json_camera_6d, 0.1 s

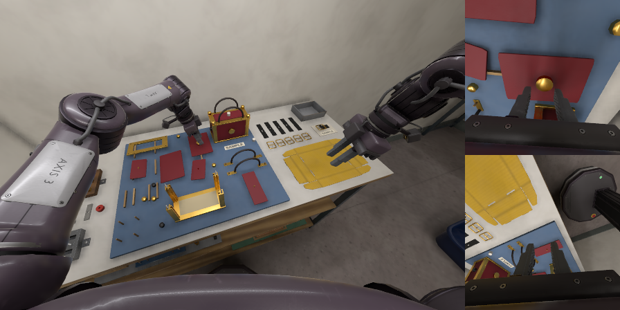R 301 8 480, -34 58 74, -8 76 -64, 27. L -154 -76 763, 27 59 76, -29 -70 65, 38. Base. Head 0 50. Camera 588, 0 -64 -77
{"right": {"position": [0.301, 0.008, 0.480], "rotation": [0.937, 0.279, 0.209, -0.084, 0.763, -0.641], "gripper": 0.027}, "left": {"position": [-0.154, -0.076, 0.763], "rotation": [-0.917, 0.397, 0.020, -0.289, -0.700, 0.653], "gripper": 0.038}, "base": [0.000, 0.000, 0.000], "head": [0.001, 0.872]}

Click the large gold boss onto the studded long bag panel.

{"right": {"position": [0.301, 0.008, 0.480], "rotation": [0.937, 0.279, 0.209, -0.084, 0.763, -0.641], "gripper": 0.027}, "left": {"position": [-0.156, -0.070, 0.769], "rotation": [-0.917, 0.398, 0.020, -0.289, -0.699, 0.654], "gripper": 0.038}, "base": [0.000, 0.000, 0.000], "head": [0.001, 0.871]}
